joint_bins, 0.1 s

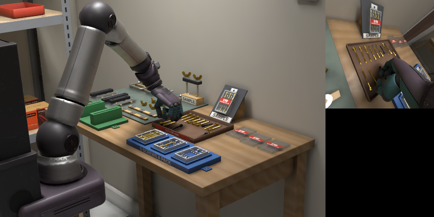R joints -12 32 15 92 -45 60 107, 555 128 22, -6 11 -99, 54 -84 -12, 1, tips 17 35 106, 18 59 108, 7 43 74, -10 40 66, -21 39 60. Torso joints 482. Base. Camera -537 -1192 653, 60 74 -32, 77 -64 -4

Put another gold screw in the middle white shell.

126 131 125 122 136 137 140 2 128 128 128 128 128 128 128 128 128 128 128 128 128 128 128 128 128 128 128
